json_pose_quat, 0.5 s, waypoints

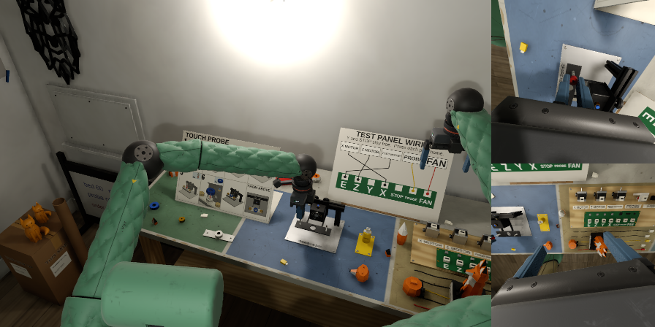R 638 -717 364, 0 0 -100, -12 -99 0, 110. L 681 -300 119, 0 0 -100, 94 -34 0, 14. Base. Camera -307 -214 1078, 80 8 -60, 7 -100 -5
{"right": {"position": [0.638, -0.717, 0.364], "rotation": [0.001, -0.998, 0.060, 0.001], "gripper": 0.110}, "left": {"position": [0.681, -0.300, 0.119], "rotation": [0.000, -0.819, -0.573, -0.002], "gripper": 0.014}, "base": [0.000, 0.000, 0.000]}

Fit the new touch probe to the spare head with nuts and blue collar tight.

{"left": {"position": [0.681, -0.302, 0.108], "gripper": 0.010}}
